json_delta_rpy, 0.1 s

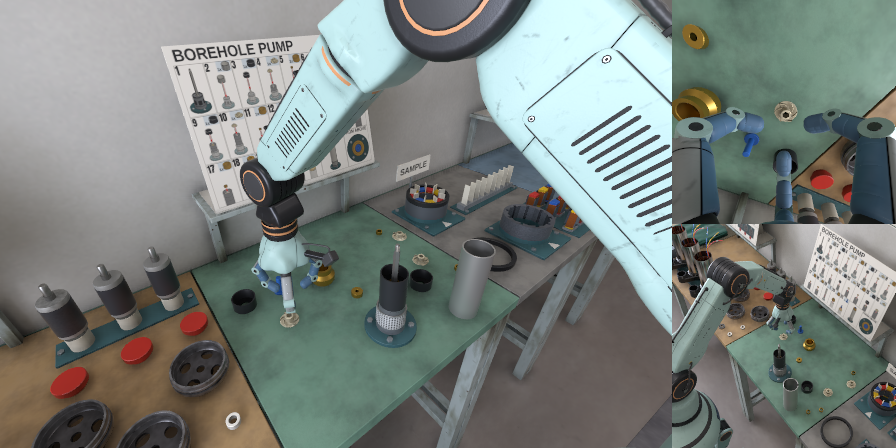R 510 133 874, 0 -1 -100, -7 100 -1, 48, tips 0 -32 133, 28 16 133, -28 16 133. Base. Camera 75 308 1336, 70 -46 -55, -57 -82 -3

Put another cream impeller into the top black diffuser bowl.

{"arm": {"position": {"x": 1.6, "y": 1.7, "z": -8.9}}}
